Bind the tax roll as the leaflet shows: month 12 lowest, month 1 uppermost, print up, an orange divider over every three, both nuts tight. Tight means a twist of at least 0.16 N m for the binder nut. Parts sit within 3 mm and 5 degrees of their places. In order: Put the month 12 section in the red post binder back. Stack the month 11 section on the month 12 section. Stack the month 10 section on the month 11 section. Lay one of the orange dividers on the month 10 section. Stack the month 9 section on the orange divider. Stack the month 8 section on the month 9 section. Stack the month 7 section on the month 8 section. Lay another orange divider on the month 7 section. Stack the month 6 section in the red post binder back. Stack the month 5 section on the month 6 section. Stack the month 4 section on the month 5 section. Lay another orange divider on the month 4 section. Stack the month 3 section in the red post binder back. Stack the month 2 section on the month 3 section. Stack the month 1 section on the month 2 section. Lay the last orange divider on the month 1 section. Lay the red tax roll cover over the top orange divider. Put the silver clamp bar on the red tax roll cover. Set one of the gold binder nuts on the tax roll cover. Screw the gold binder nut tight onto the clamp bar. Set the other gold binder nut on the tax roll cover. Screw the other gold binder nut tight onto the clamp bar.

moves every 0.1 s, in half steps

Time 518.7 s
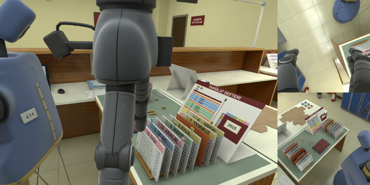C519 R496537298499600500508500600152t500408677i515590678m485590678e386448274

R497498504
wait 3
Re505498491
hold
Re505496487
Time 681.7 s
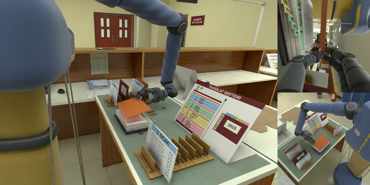C519 R503600514408504462495400501000t500490675i515509677m485508678e552483508

R497504499503500501500
R497512499505500502500
R496518497e487520506
R496520497e492520502
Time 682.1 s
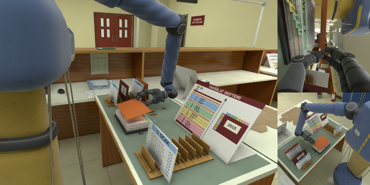C519 R503603515408504462496400499000t500490675i515509677m485508678e551485508

R498520496500502500500e492522502
R498520496e490524503
R496520497e488524503
R496520497e489522505
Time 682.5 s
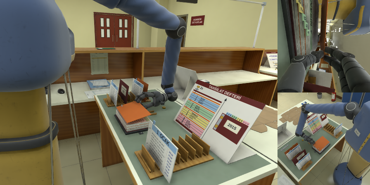C519 R503608515407503462497400499000t500490675i515508677m485509678e550488508

hold
R496504495t500520490m500479490
hold
hold
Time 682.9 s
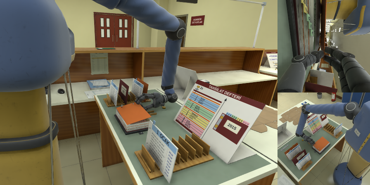C519 R504610515407503463497400499000t500491675i515508677m485509678e550490507

R494498496504500489500t500516492i500487494m500484492
R493500495508500480500t500505498i500495498m500494498
R496498491510500475500t500499500i500501500m500501500
R502496490510500475500t500498500i500502500m500502500
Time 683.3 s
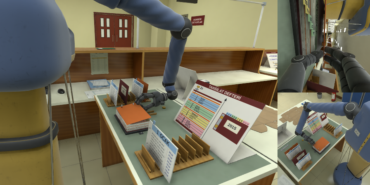C519 R504610515408515463486401495000t500489676i515509678m485510678e558488497

R509492491508500476500t500497500i500503500m500503500
R517488494509500478500t500497500i500504500m500504500
R525486497510500475500t500491500i500508500m500509500
R530480501513500471500
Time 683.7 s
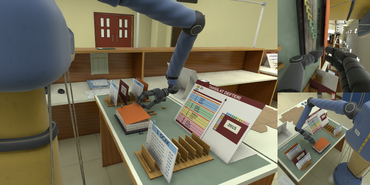C519 R507609514413533464470405488008t500484676i515514678m485515678e567481481

R528462502515500466500m500505500
R523438506516500463500t500498501i500503501
R515424517516500461500
R506420530517500463500i500501500
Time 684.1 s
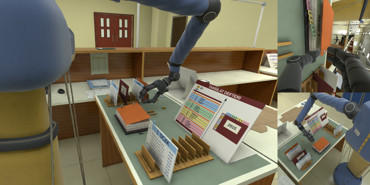C519 R513600516424557469447418479019t500478677i515520678m485520678e576465465

R496416551516500463500
R487414569514500464500
R481416579512500465500
R479420584513500467500
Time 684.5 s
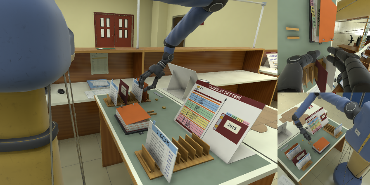C519 R511583530442578476428437471019t500478677i515520678m485520678e578456458

R480434590514500469500
R479446597513500471500
R475466604510500475500
R475482608508500476500e470522593
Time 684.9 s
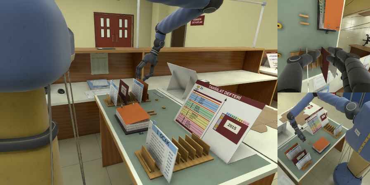C519 R508573551460590484416457466019t500478677i515520678m485520678e576458468

R476496610507498479500e463522598
R477502612506500481500e458524601
R477506612506500481500e453526599
R478506609508500480500e449518601
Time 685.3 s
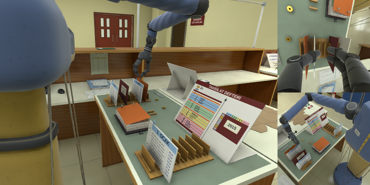C519 R504573575472595488412470464019t500478677i515520678m485520678e568463488

R477508607509500482500
R474510611507500483500
R469514609506500484500e429500606
R462524601504500485500e425476606
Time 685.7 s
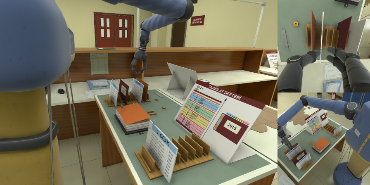C519 R500576598483598492409481463019t500478677i515520678m485520678e555464509

R467536574504502489500e436472587
R475550544504502494500e453492559
R486552513
R493548495
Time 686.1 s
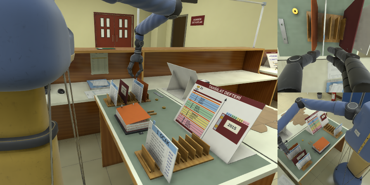C519 R495584610488599493408486464019t500478677i515520678m485520678e545461522

R499528489
hold
hold
hold
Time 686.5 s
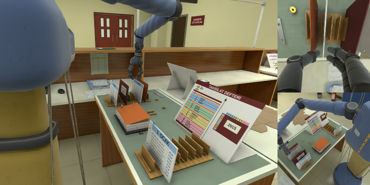C519 R495589609488599494408487464019t500478677i515520678m485520678e545463522

R499478498
R502456495
R505438478
R506438453499500498500
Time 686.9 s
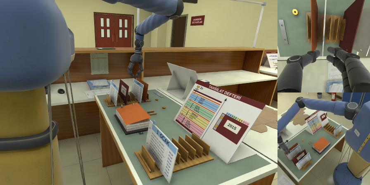C519 R495582608488599494408487464019t500478677i515520678m485520678e548460519

R502458421501500497500
R496486397501500497500e545490442
R493500385501498497500
R491500386
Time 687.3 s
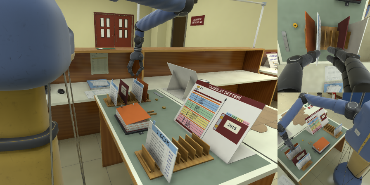C519 R495577589490599496408490463019t500478677i515520678m485520678e558457506

R493502385499500498500
R493502385499500498500
R493502385501500497500
R493504385
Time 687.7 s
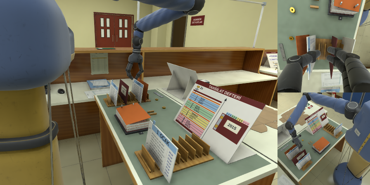C519 R494578565493600497407492463019t500478677i515520678m485520678e567457491

R494506387499500498500
R493512390499498498500
R490518393501500497500
R487524397500500496500
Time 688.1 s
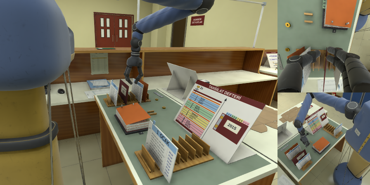C519 R493581542495600498407494463019t500478677i515520678m485520678e573457477

R489528401
R488532403498500496500
R487534404501500497500
R487536404501500497500
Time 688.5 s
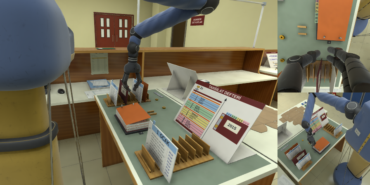C519 R491588522498600498407497463019t500478677i515520678m485520678e575459470

R487534406501502497500
R487536410500502496500
R491544427e504504489
R494552447
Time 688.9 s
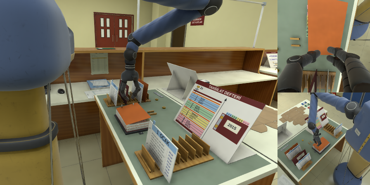C519 R489596504500600499407500464019t500478677i515520678m485520678e576460467

R499552471500500500500
R500546482
R499526494
hold
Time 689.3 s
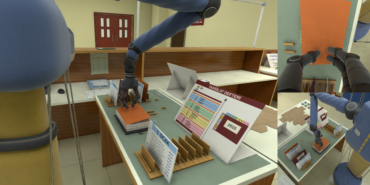C519 R489606500500600499407500464019t500478677i515520678m485520678e575463468

hold
hold
hold
hold
hold
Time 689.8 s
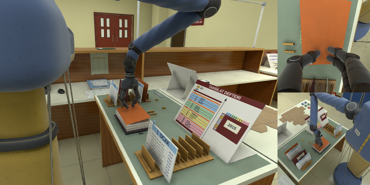C519 R489606500500600499407500464019t500478677i515520678m485520678e575463468

R500498500
hold
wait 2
R497500499
R497504499
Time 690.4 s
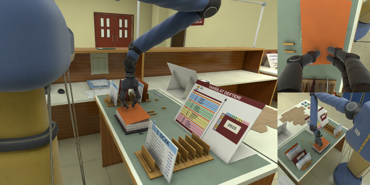C519 R489606500500600499407500464019t500478677i515520678m485520678e575463468

R496508497
R498508496502498499500
R496508497
R497506499
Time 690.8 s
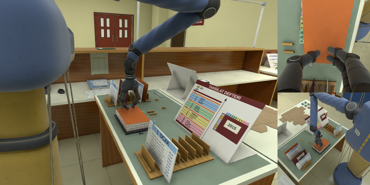C519 R489608500501600499407500463019t500478677i515520678m485520678e575464469

hold
hold
R498476496
R499452498
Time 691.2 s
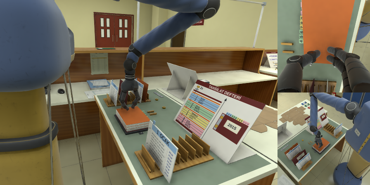C519 R489607500501600499407500463019t500478677i515520678m485520678e575463468

R503432514
R510424533499500503500
R519432562497500504500
R529446586498500505500
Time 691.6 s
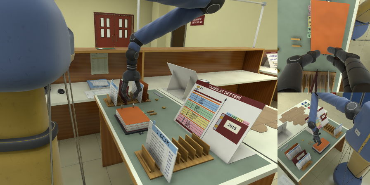C519 R491593507499600499407499463019t500478677i515520678m485520678e577458463

R531454600496500506500
R533454604498500505500
R531454600498500505500
R529454600498500505500e496488524
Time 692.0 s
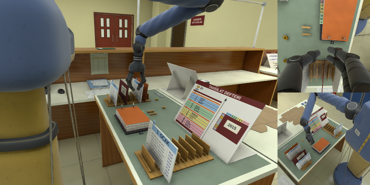C519 R499584529494600497407493463019t500478677i515520678m485520678e577456465

R526458599498500505500
R522460609500500504500
R517468612499500503500
R507478610499500503500
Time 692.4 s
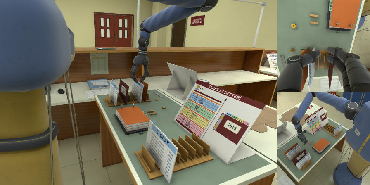C519 R504577551490599496408489463019t500478677i515520678m485520678e574455475

R498484610499500503500
R492490611499500503500e463500585
R489494610501500502500e458504587
R488492613501500502500e455508585
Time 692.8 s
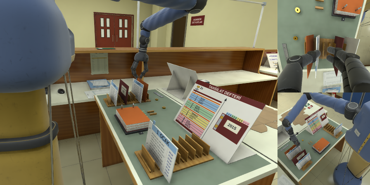C519 R503576572487599494408486463019t500478677i515520678m485520678e566456492

R486496607e450508589
R484500608
R479506608502500499500
R471514599
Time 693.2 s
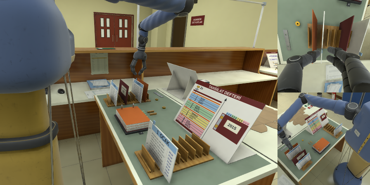C519 R500576599486599494408484463019t500478677i515520678m485520678e555458510

R469534573501502497500
R474548542502502495500
R486550512
R492544493
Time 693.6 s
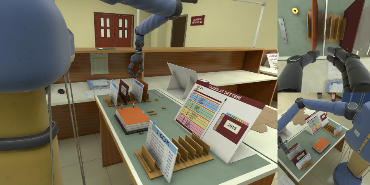C519 R495586610487599493408486464019t500478677i515520678m485520678e546462521

R498524487e496510502
R498508492
hold
hold
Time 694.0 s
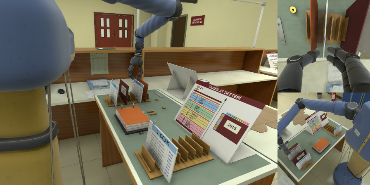C519 R495589609488599494408486464019t500478677i515520678m485520678e545463521

R496500500t500505500i500496500m500495500
R496506497503498501500t500506500
R496510497t500506500i500496500m500494500
R498508496502500499500t500506500i500495500m500494500
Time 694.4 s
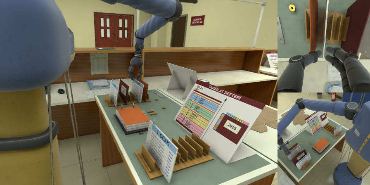C519 R495591609487599495408486463009t500484677i515516678m485515678e546464521

R496504497t500506500m500494500
R496502497t500506500i500495500m500494500
R496500497t500501499i500495500m500499499
Rt500500499i500499500m500499499
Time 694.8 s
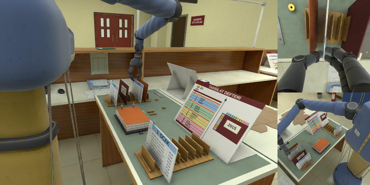C519 R495592609488599495408487463001t500488677i515512678m485511679e545465521

Rt500511495i500494497m500491496
Rt500521491i500488494m500484494
R499494498t500526486i500482491m500479490
R501476497
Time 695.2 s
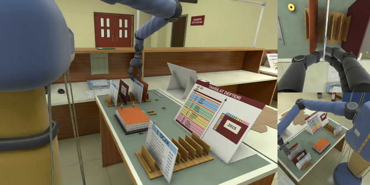C519 R495592609488599495408487463000t500490676i515511678m485511678e545465521

R504456498t500524487
R510430493501500502500m500480491
R517414485499500503500
R524406466
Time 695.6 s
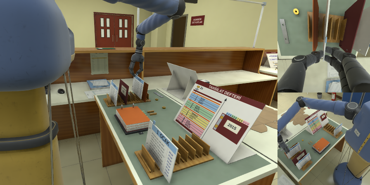C519 R497580608487599496408486463000t500490676i515511678m485510678e550460517

R528404453496500502500e534462461
R533406444e538464450
R534406443496500502500e537470448
R534410441497498504500e537472448
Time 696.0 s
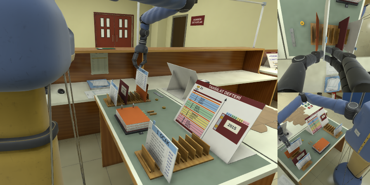C519 R504561598485599495408485463000t500490676i515511678m485510678e559452505

R533412439495498504500e533470444
R536428427493500512500
R535452412488500521500
R533476404485500529500
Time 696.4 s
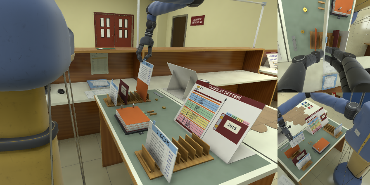C519 R511547583477597492410476463000t500490676i515511678m485510678e568448489

R528494402484500535500
R525506401483500537500
R521510403483498537500
R514518406483498537500e517496449
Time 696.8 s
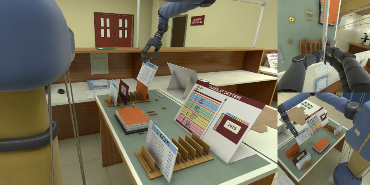C519 R516547563454587483419451467000t500491676i515511678m485510678e575450472

R505530406483500537500e514500460
R494544405482500540500e509506469
R489556405484500539500
R479564417484500537500
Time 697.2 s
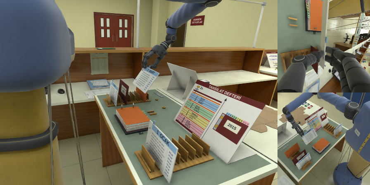C519 R515555544434570474435429473000t500491676i515511678m485511678e577451464

R476570418484500537500
R473576422483500537500
R474574428484500537500
R475578439484500535500
